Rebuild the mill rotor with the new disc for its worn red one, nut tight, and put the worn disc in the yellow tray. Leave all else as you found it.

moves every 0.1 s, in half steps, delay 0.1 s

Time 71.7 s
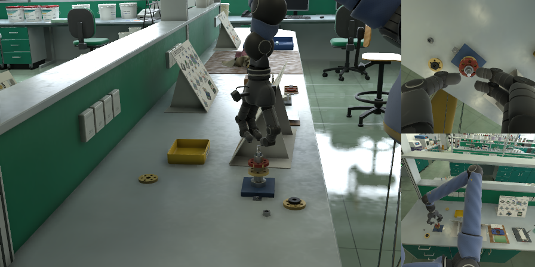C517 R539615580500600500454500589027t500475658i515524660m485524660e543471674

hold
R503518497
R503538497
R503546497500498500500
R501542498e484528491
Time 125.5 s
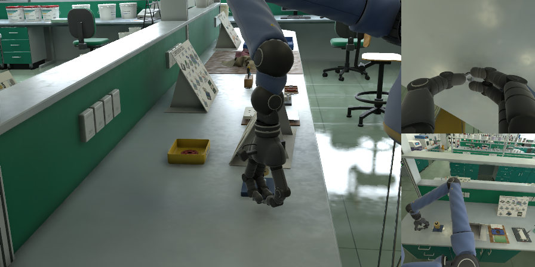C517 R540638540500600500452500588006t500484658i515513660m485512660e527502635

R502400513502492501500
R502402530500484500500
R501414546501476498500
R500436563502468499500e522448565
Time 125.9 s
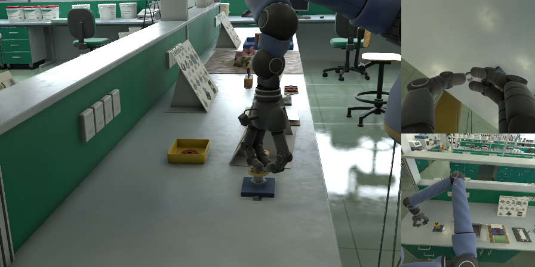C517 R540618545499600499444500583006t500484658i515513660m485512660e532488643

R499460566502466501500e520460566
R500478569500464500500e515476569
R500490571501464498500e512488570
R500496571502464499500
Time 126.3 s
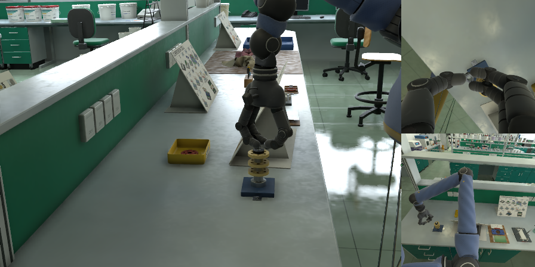C517 R540610560499600499425500566006t500484658i515513660m485512660e537478658

R500498569502464501500t500501500i500497498
R500500569500464500500
R500502565501466498500
R501512544502468501500
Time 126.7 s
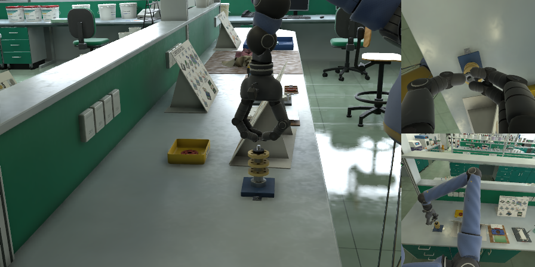C517 R539611576500600499410500543006t500484658i515513660m485512660e540477673

R501524523502472501500e498508512
R502518507502484501500
hold
hold
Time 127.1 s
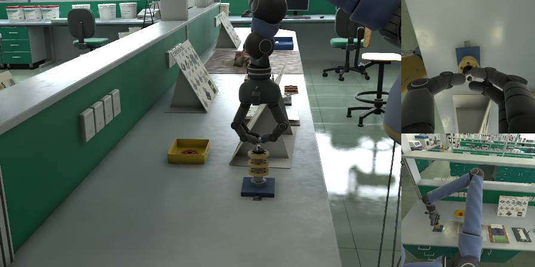C517 R539614581500600500404500528006t500484658i515513660m485512660e540478678

hold
R502498499
hold
hold
hold
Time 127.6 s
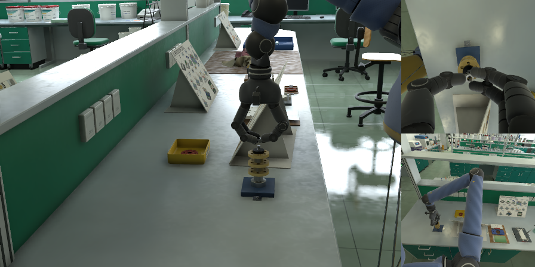C517 R539614581500600500404500528006t500484658i515513660m485512660e540477678

R502500499502500509500t500502500i500495497m500497499
R502504499503500518500
R503506497504500520500t500503499i500494496
R503506497503500518500m500497499
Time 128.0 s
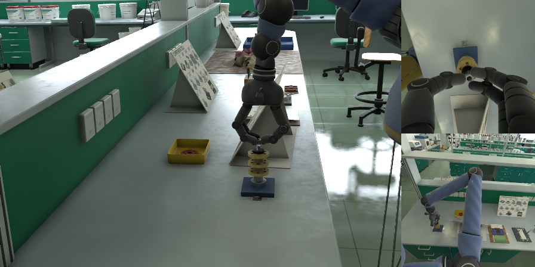C517 R539615581492600502404492528005t500484658i515513660m485512660e540476675

R502508499
R502512499
R502512499
R502510499
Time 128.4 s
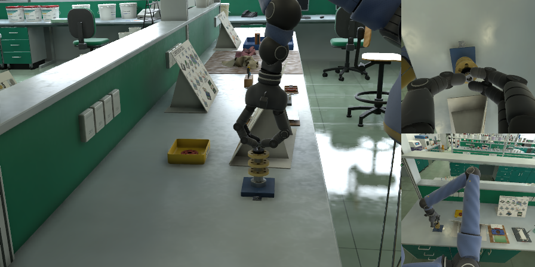C517 R539618581486599503405486528005t500484658i515513660m485511660e540476671

R502504499
R501502498500506500500i500496499
R501502498501542498500e493508489
R499502496499580496500t500501501i500498500m500500499
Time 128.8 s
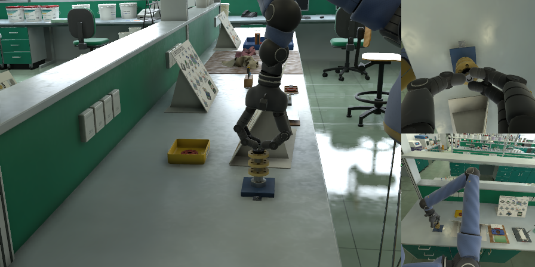C517 R539618581487599503407486533004t500484658i515511658m485510660e539477670

R499502496497598495500e487524496
R499502496495604494500
R497500497495604494500e487532517
R497500497495602496500
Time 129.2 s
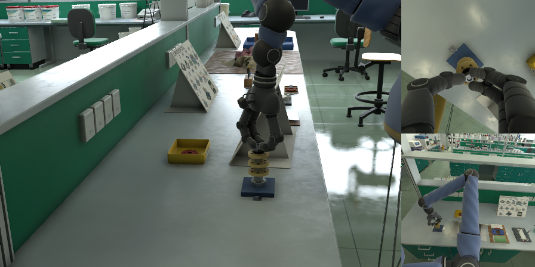C517 R539618580495600507452491587005t500484658i515511658m485512660e537480669

R497500497494602498500t500503499i500499500m500498500e491530531
R496500499492604500500
R496500499494602500500t500504498m500497499e492532539
R496500499493600502500t500505498i500498500m500496499
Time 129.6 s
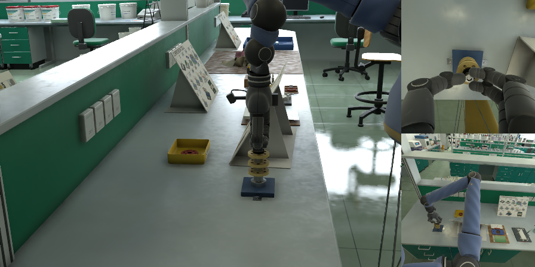C517 R539618580500600504516496599005t500484659i515511659m485512660e535486675

R496500499495600503500m500495498e495528532
R498500501498600501500
R498502501499598502500e495522517
R498502501500598500500
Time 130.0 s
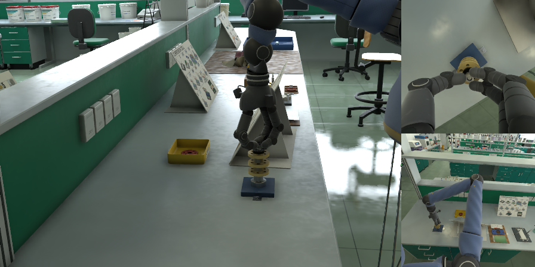C517 R538618580501600500584499554005t500485659i515511659m485513660e534492681

R499500502500598500500e495522511
R499500502500598500500
R499502502502598501500e495516511
R499502502502598501500
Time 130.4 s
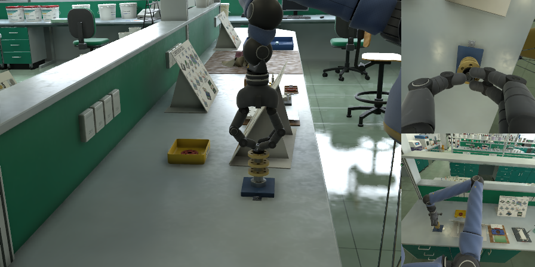C517 R538618581500600500599500485005t500485659i515511659m485513661e533495683

R502502501500598500500
R502502501500598500500e496518513
R502500501500598500500
R502500499502598501500
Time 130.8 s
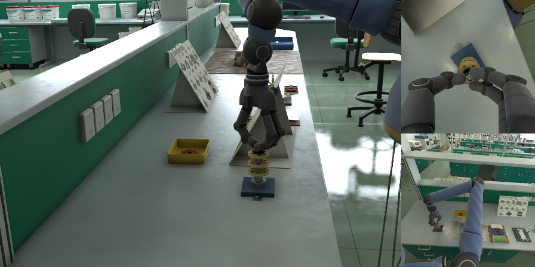C517 R538619581500600500564500423004t500485659i515512659m485512661e532498684

R501500498502598499500e494518505
R501500498500598500500
R501500498500598500500e498516508
R501500498500600500500t500505497m500495497
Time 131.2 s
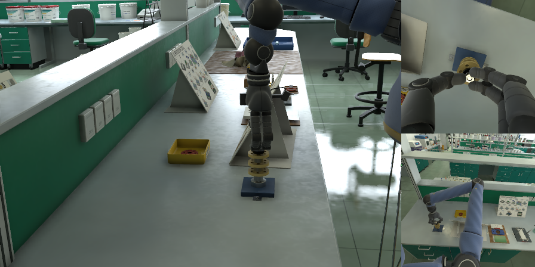C517 R539619581500600500496500400004t500485659i515511659m485512660e531502685

R501500498502600501500
R501500498502596501500e501494496
R501500498500592500500e508474494
R501498498500578500500t500503499i500499501m500498499e507480498
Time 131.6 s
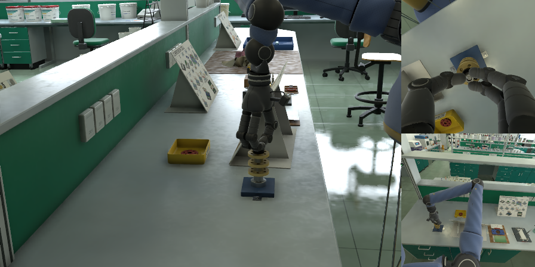C517 R539619581500600500432500427004t500484659i515511658m485511660e531503684

R499498498501544498500t500501500i500500501m500499500e506482502
R498498499t500499500i500501500m500502500
Rt500498500i500503500m500503500
R500498500t500497499i500505500m500505500
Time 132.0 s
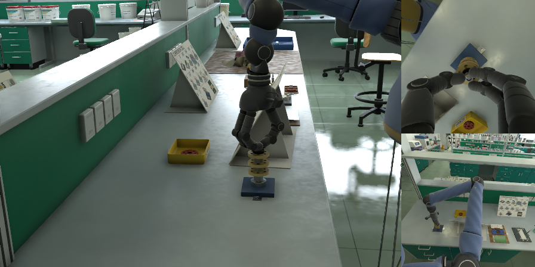C517 R539619581501600500414500448006t500483660i515511658m485511660e532498683

Rt500494500i500508501m500508500
Ri500509501
Rt500497500i500508502
Rt500500499i500504501
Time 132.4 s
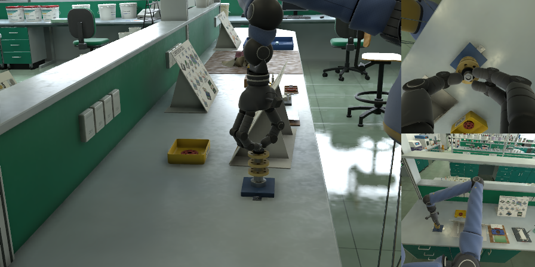C517 R539619581501600500414500449019t500477659i515519659m485519660e532498684

R503498497499486502500i500500501e502496501
R502498499499448502500t500501500
R502496501500416500500t500501500e506488502
R500496500500406500500
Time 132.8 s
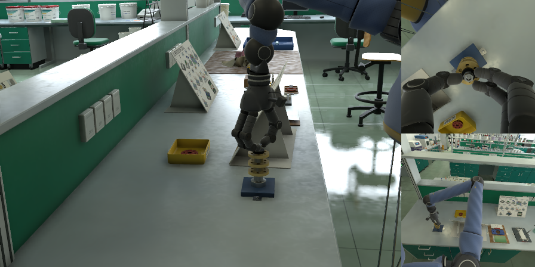C517 R539619581500600500430500428020t500478659i515521660m485520660e533497683

R501496498500406500500e504486499
R501498498500404500500
R501498498499404502500e504488499
R501498498499404502500
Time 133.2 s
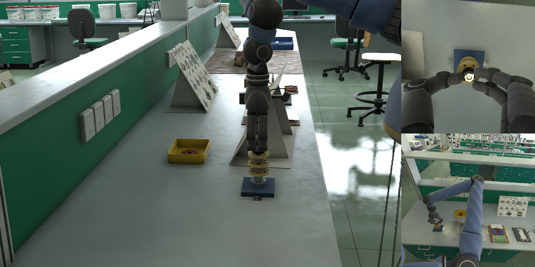C517 R538619581500600500495500400019t500478659i515520660m485520660e534493682

R501496498500404500500e506486500
R501496498500406500500
R501498498500406500500e505486497
R501498496500404500500
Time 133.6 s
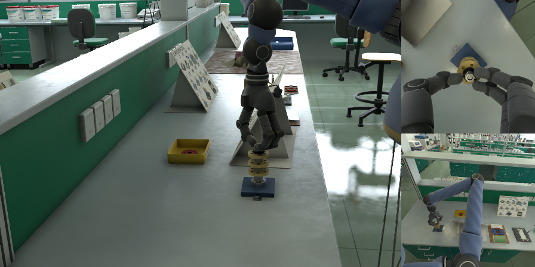C517 R538618581500600500561500421019t500478659i515520660m485520660e535490682

R501496496499404502500e506486495
R503498497499404502500
R503496497500404500500e506486495
R501496496500406500500
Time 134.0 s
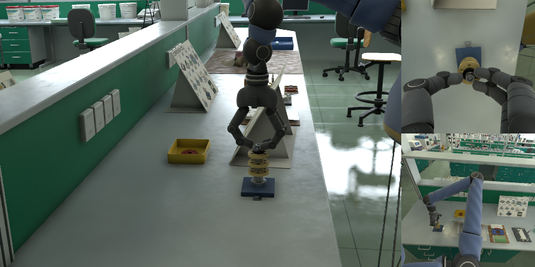C517 R538618581500600500598500482019t500478659i515520660m485520660e536486680

R501496496499406502500e506484495
R503498497500404500500
R506498495500404500500e506484495
R505498497500404500500
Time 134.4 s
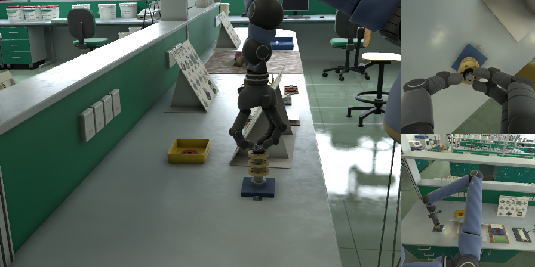C517 R538618580500600500586500551019t500478659i515520660m485520660e537482678

R503496497500406500500e507484496
R503496497498406499500
R505498497498404501500e507484496
R504498499499404502500
